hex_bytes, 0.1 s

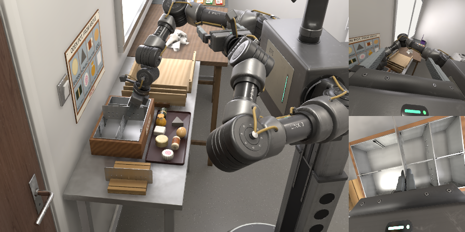R -179 954 1347, -41 91 5, 11 0 99, 2. L 140 472 1109, -25 7 97, 97 2 25, 110. Base. Camera 1068, 1 58 81, 100 -1 0

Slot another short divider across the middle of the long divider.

7C680186A81381E808FFF800800800800800800000800800800
